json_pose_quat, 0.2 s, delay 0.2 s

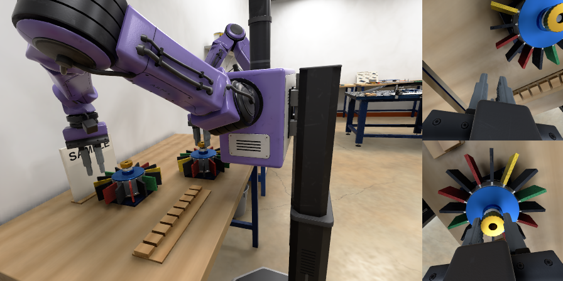R 297 -49 980, 0 0 -100, 99 -15 0, 37. L 430 330 1017, 0 0 -100, -60 -80 0, 19. Base. Camera -92 664 1231, 42 -86 -29, -90 -42 -7
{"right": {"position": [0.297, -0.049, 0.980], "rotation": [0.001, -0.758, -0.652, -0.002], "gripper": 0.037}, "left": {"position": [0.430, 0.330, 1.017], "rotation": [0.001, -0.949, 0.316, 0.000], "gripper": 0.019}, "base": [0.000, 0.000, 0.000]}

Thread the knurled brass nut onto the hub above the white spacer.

{"right": {"position": [0.296, -0.048, 0.979], "rotation": [-0.001, -0.984, -0.181, -0.002], "gripper": 0.027}, "left": {"position": [0.429, 0.331, 1.017], "rotation": [0.001, -0.949, 0.316, -0.001]}}
